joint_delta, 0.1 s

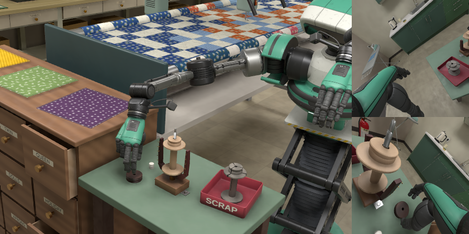R joints 88 46 -63 51 84 -61 -21, 710 -379 60, -1 0 -100, 94 35 -1, 60, tips 14 9 124, 24 85 125, 7 85 125, -10 40 66, -21 39 60. L joints 123 41 -76 105 79 -96 62, 525 102 308, 0 0 -100, -100 0 0, 96, tips 15 12 123, 21 -106 124, 4 -106 125, -13 -107 122, -28 -104 102. Torso joints 170. Base. Camera 1645 346 780, -76 -48 -43, -55 83 6

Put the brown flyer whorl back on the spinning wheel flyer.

R489495504489507507478499t500500500m500500500r500500500l500500500 L500500500501500500500500 B500500500
